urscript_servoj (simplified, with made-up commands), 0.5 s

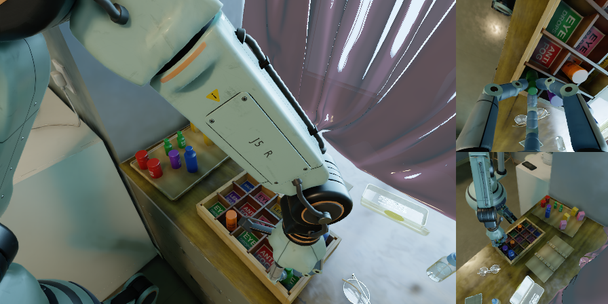R joints 40 23 112 13 37 -40, 326 -293 69, 1 0 -100, 99 -17 1, 18, tips 0 -16 146, 15 8 146, -15 9 147. Torso joints 149. Base. Camera 102 -340 573, 55 48 -68, 64 -77 -3
servoj([0.7042, 0.3942, 1.9549, 0.2261, 0.6408, -0.7034])
rq_move(223)
set_thumb([0.000, -0.016, 0.146])
set_index([0.015, 0.008, 0.146])
set_middle([-0.015, 0.009, 0.147])
set_torso([0.149])
set_base([0.000, 0.000, 0.0000])

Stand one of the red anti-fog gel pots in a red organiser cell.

servoj([0.6984, 0.3406, 1.9611, 0.2112, 0.6857, -0.6795])
rq_move(176)
set_thumb([0.000, -0.030, 0.146])
set_index([0.026, 0.015, 0.146])
set_middle([-0.026, 0.015, 0.147])
set_base([0.000, 0.000, 0.0001])
